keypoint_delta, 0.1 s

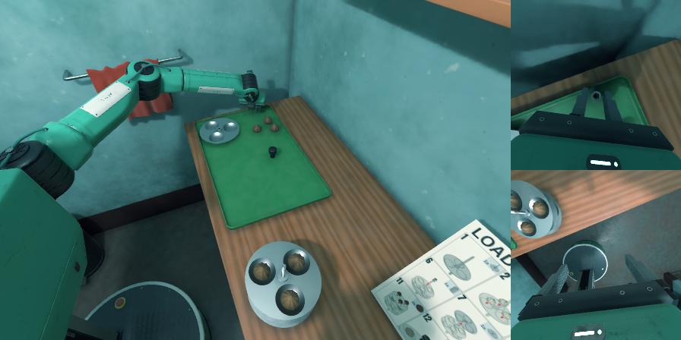R -62 404 -32, 0 100 0, 16 0 -99, 110. L -28 675 997, 9 85 52, 98 1 -18, 29. Base. Camera 706, -3 74 67, 100 4 0

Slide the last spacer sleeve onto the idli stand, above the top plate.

R500500500500500500500500500 L501500500483500502516500496 B500500500
